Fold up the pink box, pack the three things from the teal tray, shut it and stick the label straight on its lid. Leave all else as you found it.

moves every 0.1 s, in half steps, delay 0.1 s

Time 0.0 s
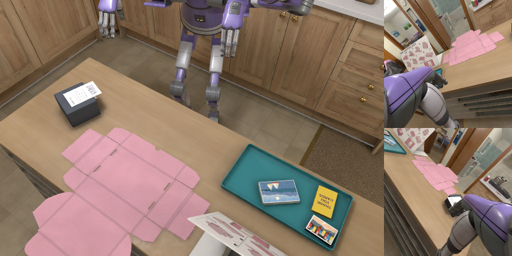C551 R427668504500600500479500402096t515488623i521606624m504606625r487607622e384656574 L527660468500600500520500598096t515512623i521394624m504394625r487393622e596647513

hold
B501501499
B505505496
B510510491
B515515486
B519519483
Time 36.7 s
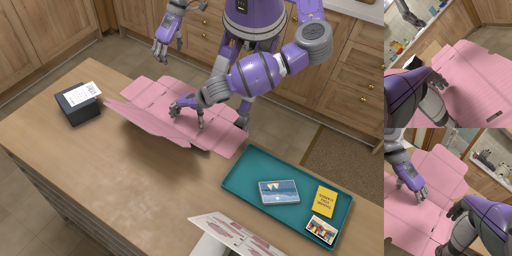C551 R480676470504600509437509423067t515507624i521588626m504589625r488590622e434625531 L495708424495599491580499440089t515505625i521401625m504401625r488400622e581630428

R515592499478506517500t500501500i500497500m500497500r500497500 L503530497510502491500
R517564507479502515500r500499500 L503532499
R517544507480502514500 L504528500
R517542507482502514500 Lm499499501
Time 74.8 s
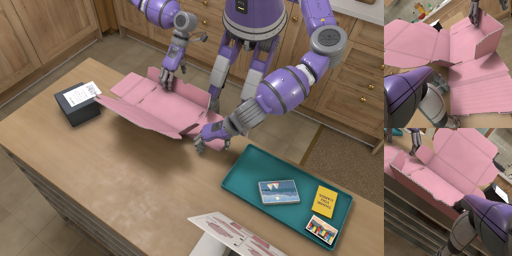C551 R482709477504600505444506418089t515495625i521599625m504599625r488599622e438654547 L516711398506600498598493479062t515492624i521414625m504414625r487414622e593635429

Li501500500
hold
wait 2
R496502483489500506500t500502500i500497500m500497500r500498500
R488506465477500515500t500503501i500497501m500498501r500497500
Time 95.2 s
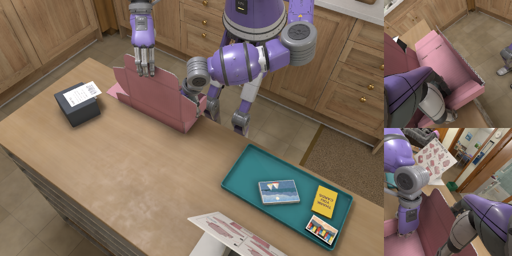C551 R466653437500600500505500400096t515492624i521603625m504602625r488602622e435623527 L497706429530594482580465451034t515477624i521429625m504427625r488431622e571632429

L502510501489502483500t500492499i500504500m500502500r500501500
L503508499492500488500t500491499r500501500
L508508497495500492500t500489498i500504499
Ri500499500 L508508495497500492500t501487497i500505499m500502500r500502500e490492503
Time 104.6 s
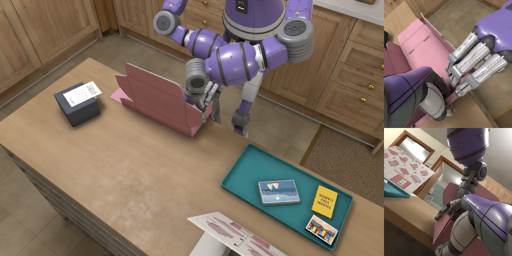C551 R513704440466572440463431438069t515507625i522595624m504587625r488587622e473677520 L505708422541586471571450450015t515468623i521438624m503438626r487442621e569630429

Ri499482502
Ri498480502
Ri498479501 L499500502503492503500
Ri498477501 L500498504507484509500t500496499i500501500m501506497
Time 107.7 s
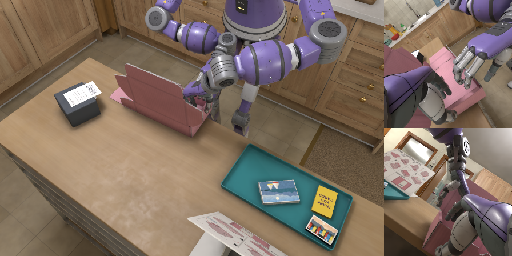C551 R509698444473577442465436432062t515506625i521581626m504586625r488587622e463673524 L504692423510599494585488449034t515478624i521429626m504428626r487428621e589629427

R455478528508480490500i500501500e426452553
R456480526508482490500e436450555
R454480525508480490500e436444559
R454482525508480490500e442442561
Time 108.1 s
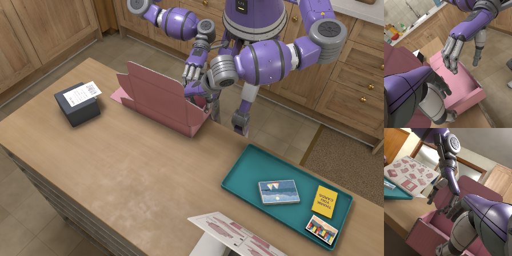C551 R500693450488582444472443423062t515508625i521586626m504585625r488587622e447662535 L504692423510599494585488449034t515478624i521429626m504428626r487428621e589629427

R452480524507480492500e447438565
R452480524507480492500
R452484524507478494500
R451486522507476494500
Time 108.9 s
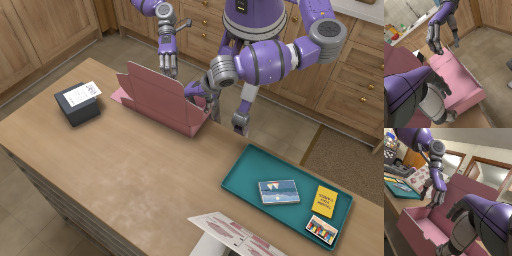C551 R481686460513587453494453412062t515508625i521586626m504585625r488587622e431638562 L504692423510599494585488449034t515478624i521429626m504428626r487428621e589629427

R458496509503474497500
R455500511503472499500
R443500508501468503500
R430502509501466509500
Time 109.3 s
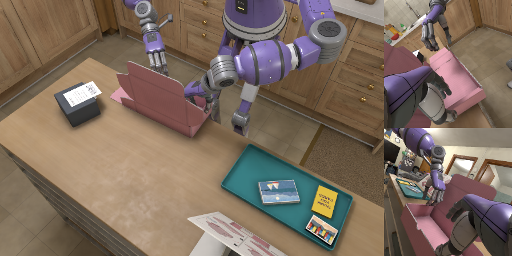C551 R472686462523588458511455411062t515508625i521586626m504585625r488587622e429628567 L504692423510599494585488449034t515478624i521429626m504428626r487428621e589629427

R424502509502470516500
R427504510504476519500e499448480
R428504509505478521500e501466481
R430506509505478521500e500478483
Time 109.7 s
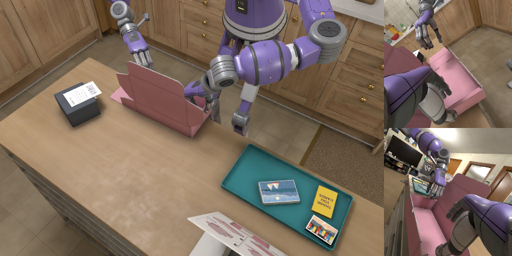C551 R456686464523590464533458416062t515508625i521586626m504585625r488587622e428614564 L504692423510599494585488449034t515478624i521429626m504428626r487428621e589629427

R428504509505478521500e500488483
R430508509507478520500e499500485
R428508502508480523500e500506478
R431522497510482523500e499518470
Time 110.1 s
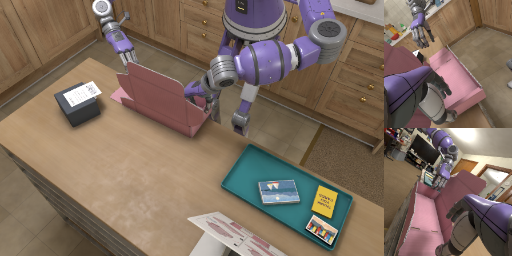C551 R441687467514594470553467422062t515508625i521586626m504585625r488587622e428611561 L504692423510599494585488449034t515478624i521429626m504428626r487428622e589629427

R434534477509484527500e501522449
R441554458510488530500e505524427
R451564443509494531500
R461570440511500532500 L497500503t500503500i500497500m500498500r500497500
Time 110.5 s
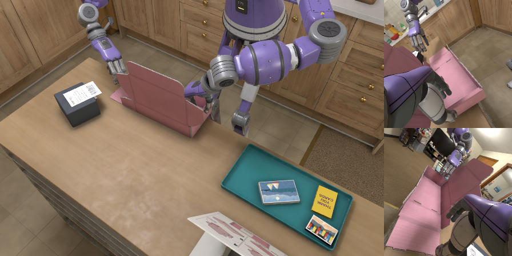C551 R426694463499597478566484427062t515508625i521586626m504585625r488587622e429616550 L504692423510599494585488449034t515478624i521429626m504428626r487428621e589629427

R477566455511506528500 L481498521503504503500t500508500i500491500m500492500r500492500
R491556473510510523500e513516456 L463498541507508509500t501513500i500486500m500487500r500487500e478506500
R504540495507508516500e506510485 L452512552508512512500t501511500m500489500r500489500e471516504
R512526509503504508500e499502502 L452534552508512512500e467530507
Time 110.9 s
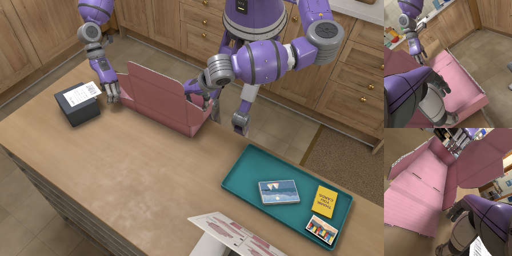C551 R420708454480597486566503425062t515508625i521586626m504585625r488587622e432620535 L500692427507600496584491446049t515485624i521421626m504421626r487421622e586629427

R512512518501504503500e495492513 L467564535505508508500t500503500e473542509
R511506521502508501500e494488521 L486586514e480546512
R511504526502510501500e493488523 L495576502
R511504526502510501500i502499500e494486521 L497564501
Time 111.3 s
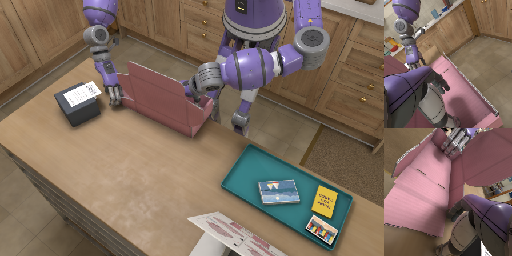C551 R422711456476596488562506422063t515508625i520587625m504585625r488587622e431620537 L493703435502600499581498441062t515492624i521415626m504415626r487414622e580637429

R510504523i502498500 L497546501
R509502516499504497500 L500534500
R501494503493500491500 L503528499
R492484493486496482500i502498500 Lm500497500
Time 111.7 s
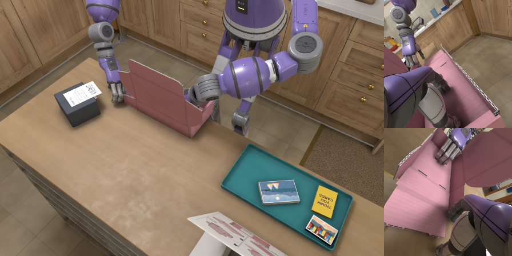C551 R424710460475596489558506419063t515508625i520586625m504585625r488587622e430617541 L492711435500600500581500441061t515492624i521417625m504416625r487414622e579642430

R492480488485494473500 Li499497500
R497482486489494468500 Lm500497501
R503484482492496465500i499501500 Li499496500m500497501
R505486481492496465500 Lt500499500
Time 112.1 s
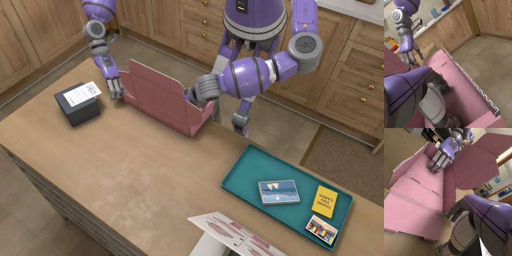C551 R424707459492598480560489421062t515508625i522585625m504585625r488587622e430626546 L492711435500600500581500441062t515493624i522417625m504415625r487414622e579642431

R504488484491498467500 Lt500499501i499495501
R505490487494498472500
R504492489496498483500i500504500 Li498495501m500497502
R503496493498498493500i500507500 Lt499498500i498494500m500497501
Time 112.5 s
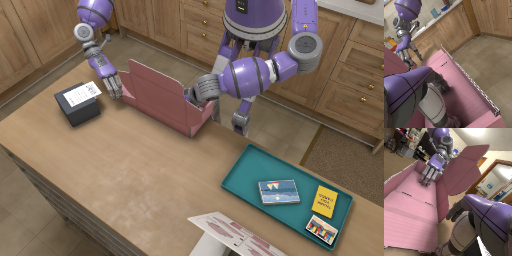C551 R426704456515596475557471423059t515508625i521580625m504585625r488587622e431633543 L492711435500600500581500441061t515492625i522417625m504415625r487414622e579642430

Ri501509500
Ri501509500 Li498493500m500497501
Ri501510500 Lm500497501
Ri501511500 Li498493500
R505504491i501512500
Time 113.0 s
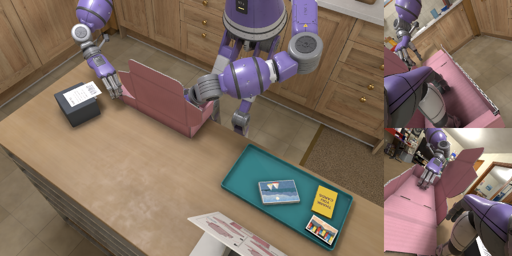C551 R426703456518595474556468423060t515508625i520581625m504585625r488587622e432634542 L492711435500600500581500441061t515492625i521416626m504414625r487414622e579642430

R515514478502498501500i502512500 Lt499499500i498492500
R527522470502496501500i502513499
R542524491502490501500i503516499 L503528499
R560526517504486500500i503521500 Li498491500
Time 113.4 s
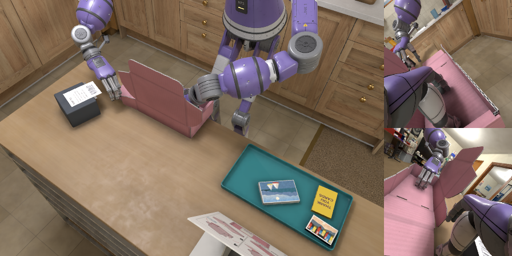C551 R427703453518594473556467424056t515508625i519574624m504585625r488587622e432634540 L492711435500600500581500441061t515492624i521417626m504415625r487414622e579642431

R571526527506480500500i504527501
R574528520506476502500i504531501 Lt499498500i498490499
R569520503505472504500i504530499 Li499488499m500496501
R561504498503470503500i502512498
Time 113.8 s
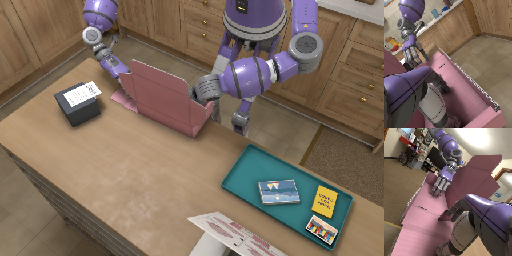C551 R440706459523595477566468432067t515508625i523597625m504585625r488587622e431634544 L492711435500600500581500441064t516492624i519412625m504414625r487414622e579642430

R558500495501470503500i501503499 Lt498497500i501498500m500498501
R556500488500472500500i499497500 Lt499493500i502506501m500501501
R550500470i498489502m500501500 Lt499487500i502511501m500502501
R538502457502494501500i497485502 Lt500480499i501514501m500504501
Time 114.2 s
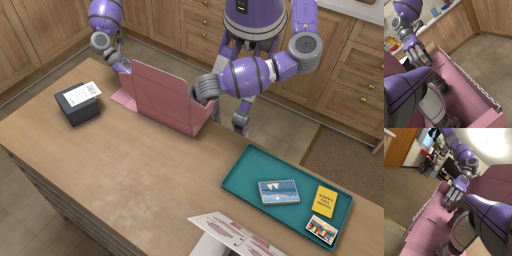C551 R452706457526595482579469447069t515508625i523601624m504585625r488586622e432634539 L492711435500600499581500441068t516493624i520407625m505415624r487414622e579642430

R523502451i498487501
R506498457500500500500 Lt500483498
R492476488 Lt500492499
R482454530500504500500 Lt500499500i500509500m499501500
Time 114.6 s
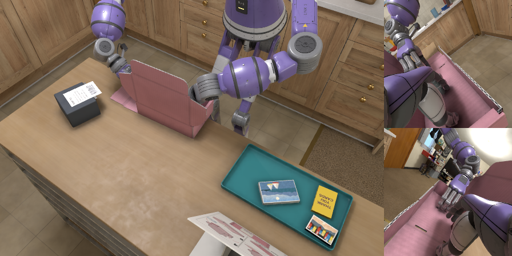C551 R456706449526595483579469447062t515508625i521586625m504586625r488586622e435635531 L492711435500600500581500441053t516482624i520411625m505417625r487414622e578642430

R474450567500510500500r499500499 Lt500503501i500507500m499500500
R475462593500512500500 Lt499505501i501506500m499499500
R487476606501512498500 Lt500506501
R500486610501508498500 Li501504500
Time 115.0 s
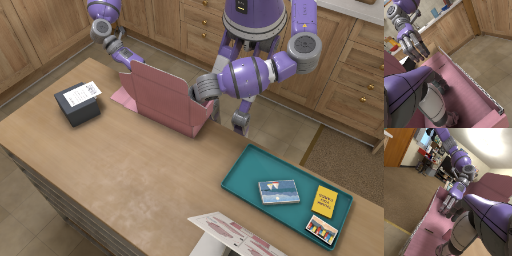C551 R452696464524595481576469443062t515508625i521586625m504586625r487586621e430628546 L491711435500600500581500441053t516483624i520412625m504417625r487414622e578642430

R509496609501506498500r500500501 Lt499507501m500498501
R515508605
R515532587503494499500
R514554563503486499500 Lt499508501
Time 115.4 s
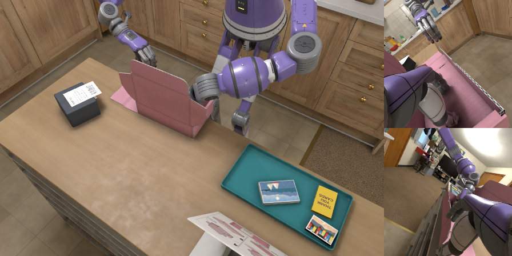C551 R454696487524595480573469440062t515508625i521586625m504586625r487586622e429625571 L491711435500600499581500441053t516483624i521412625m504417625r487414622e578642430

R502556518501484498500e498516478 Li500503501
R486544475500486500500
R475524448 Li500503500
R476510441
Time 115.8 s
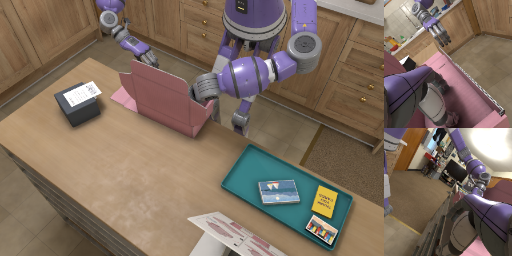C551 R453706489526595482579469447062t515508625i521586625m504586625r487586622e429628569 L491711435500600499581500441053t516483624i521412625m504417625r487414622e578642430

R484500436
R496498434
R508498435 Lt499508500
R518496436r500501499
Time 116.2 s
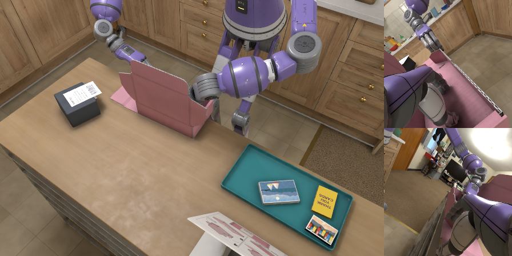C551 R451706477526595483579469448062t515508625i521586625m504586625r488585622e429630557 L491711435500600499581499441053t516483624i521412625m504417625r487414622e578642430

R526496437
R531498443
R544498459
R554500478r500500501
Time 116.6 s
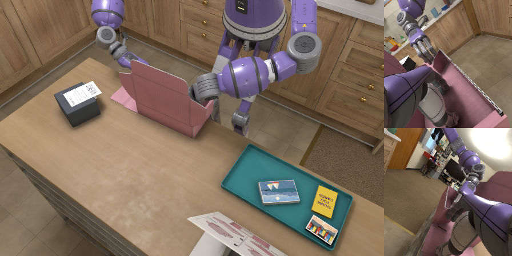C551 R457705465526595483579469447061t515508625i521584625m504586625r488586621e430631547 L491711435500600499581500441053t516483624i521413625m504417625r487414622e578642430

R554502499i500502500
R539504509t500497500i500505500m500503500r500503500
R495500513t500491500i500512500m500509500r500508500
R449498517t500486500i501520499m500514500r500513500
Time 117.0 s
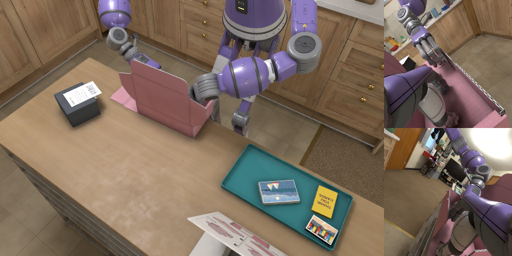C551 R466705464526595482579469447065t515507625i520586625m504588625r488588622e430631546 L491711435500600499581500441053t516483624i521413625m504417625r487414622e578642430

R416488523t500483499i502522496m500516500r500516500
R405480534t500488498i502516495m500512500
R411480551i501507497r500507500e494484536
R420488568i500498501
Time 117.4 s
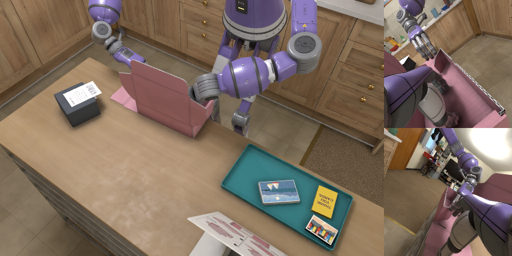C551 R449702471526595482579469447096t515489623i522612622m504605626r487605622e430630550 L491711435500600499581500441053t516483624i521412625m504417625r487414622e578642430

R429500578501500498500i499494503r500501500
R435514584499500497500
R441522585498500495500
R452528580497500492500
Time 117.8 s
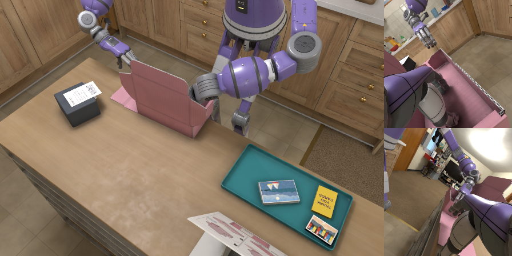C551 R435702488527594481579467448096t515488623i521606624m504606625r487607622e429629561 L491711435500600499581500441053t516483624i521412625m504417625r487414622e578642431

R464528565497500492500
R477520543
R486510518
hold
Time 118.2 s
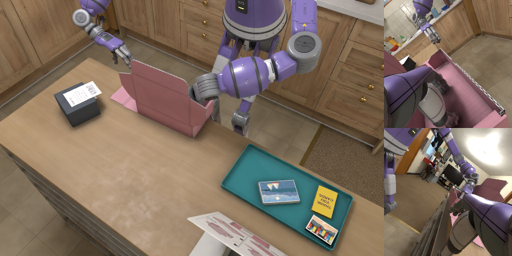C551 R428707500531593479577463449096t515488623i521606624m504606625r487607622e430632566 L491711435500600499581500441053t516483624i521413625m504417625r487414622e578642431

R499502497
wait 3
R500502496
hold
R498502495
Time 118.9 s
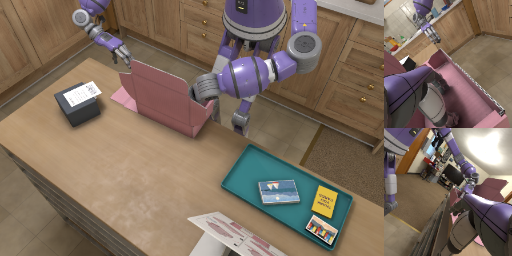C551 R428707500531593479577463449096t515488623i521605624m504606625r487607622e430632566 L491711435500600499581500441053t516483624i521413625m504417625r487414622e578642431

hold
hold
hold
R499496480499500502500t500505501i500494501m500494500r500494500 L510522497t499508501i500502501m500497501
R499488459499502508500t500511501i500489501m500489500r500489500 L510516497t499510501i500501501m500496501r500498500
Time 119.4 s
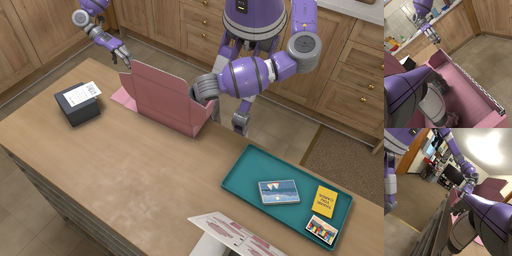C551 R428707500531593479577463448096t515488623i521606624m504606625r487607622e430632566 L491711435500600499581500441053t516483624i521413625m504417625r487414622e578642431

R497482441499502513500t500513501i500489500m500488500r500489500 L509512499t499511501i500499501m500495501r500497500
R497480435499504514500t500513500i500493499m500488500r500489500 L506508500m500495500
R497478430499504514500t500506500i500492499m500489500r500489500e496482466 Lt500507500i501500500m500495501
R496480432499504514500t500505500i500495500m500495500r500496500 Li501501500m500495501
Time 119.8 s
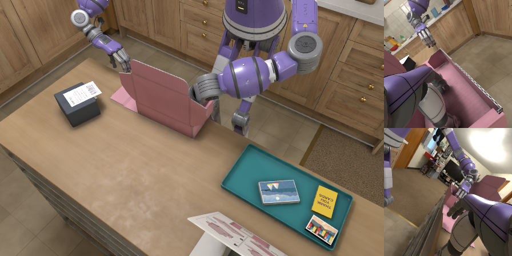C551 R427704489523595478579468448075t515502624i521592625m504593625r487594622e429631562 L492711435500600500581500441065t515493625i520410626m504414625r487412622e579642431

R497480430501504515500t500504500i500495500m500497500r500496500 Lt500501500i501502500
R495486429500506517500t500508500
R494492427500508517500t500501500r500499500 Lm501495501
R493500429501512520500t500499500r500499500
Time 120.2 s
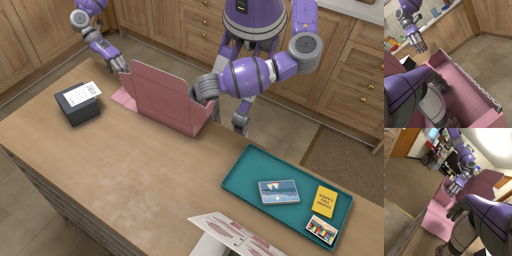C551 R426700475512597477580477445062t515509624i521586625m504586626r488587622e429627554 L492711435500600499581500441069t515496625i521410626m504413625r487411622e579642431

R493510435503514520500t500498500 Li501502500m501494501
R492514437502514522500 Lm500494501
R491520441503514520500 Li500502500
R492520443503514520500
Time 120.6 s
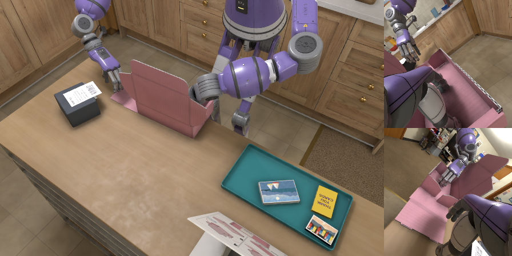C551 R424701460496598479577490437062t515508624i521585625m504586626r488586622e430626544 L492711435500600499581500441069t515496625i521411625m504412625r487411622e579642431

R493528457504512519500 Lm500495501
R497532469505510515500
R499536485506508511500
R502532494507504509500
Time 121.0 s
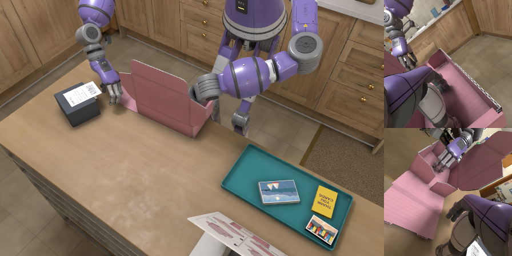C551 R422706451482597483572501431062t515508624i521585625m504586626r488586622e432626535 L492711435500600499581500441069t515496625i521411625m504411625r487411622e579642431

R507522505
R510510513 L502508501
R508506523500506500500 L502506501499506497500
R507506526502510501500 L501506498499510497500
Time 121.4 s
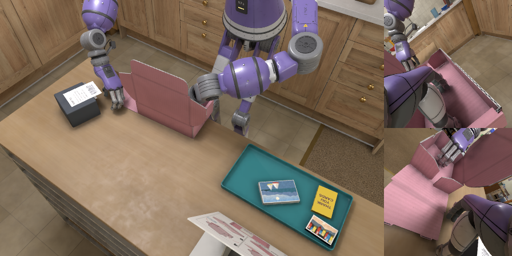C551 R423710451477596486571506429062t515508624i520585625m504586626r488586622e433626534 L492711435500600500581500441069t515496625i521411625m504411625r487411622e579642431

R506504528502512501500i501500500 L501508498500512496500
R508504529502512501500i502499500 L501506498500514496500
R509506527500512500500 L499508497499514497500
R508504523501510498500 L499508497499512497500m500498502
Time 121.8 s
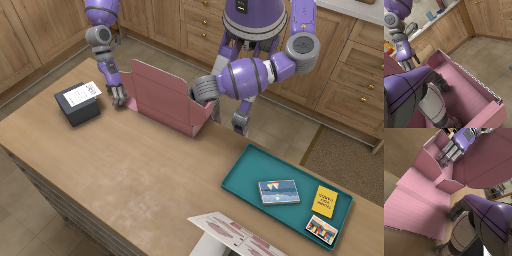C551 R424711456476596488564507424063t515508624i520587625m504586626r488586622e431622539 L492711435500600500576499435070t515496625i521412625m504410625r487411622e577642431

R507504516503506499500
R504502506501500498500i502498501 L501508496i500499500
R495490496493492491500 L501514496m499499501
R484476496485486483500t500497500i503502501m500502500r500503500 L501520496m498500501
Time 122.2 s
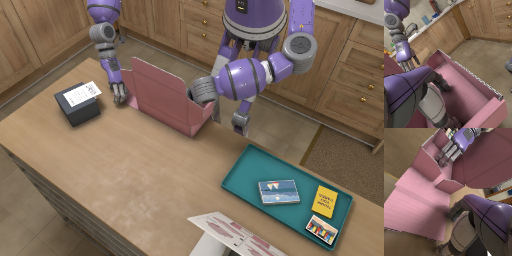C551 R426710459475596488560506420062t515508624i520586625m504586626r488586622e430620541 L492711435500600500572500431070t515496625i521412625m505409626r487411622e575643431

R481472521484482475500t500491500i502509500m500508500r500509500 L503524499
R486476548490480470500t500486500i499514499m500513500r500513500 L503526497i500501500m498499501
R489482567495478468500t500484499i498516499m500516500r500516500 Lt501494500i500504500m498501500
R494486577498476467500t500488498i498511498m500513499r500510500 Lt501488500i500506500m499503500
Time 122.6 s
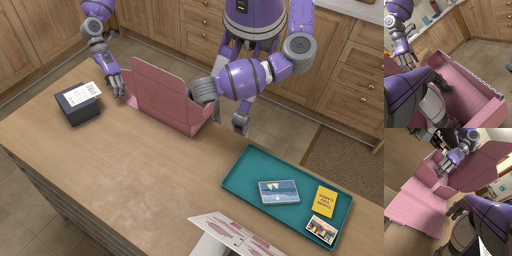C551 R424705463493597478569489428079t515500625i523594626m504594626r488595622e429627550 L491711435499600500572500431070t515497624i521412625m505410625r487411622e575643432

R502496589499478470500r500507499 Lt501486500i499507500m499504500
R510502602498480471500i500502500 Lt500488500i499506500
R517512605499484476500 Lt500491500i499505500
R523518597499488480500 L506526496t500495500i499503500m499502500
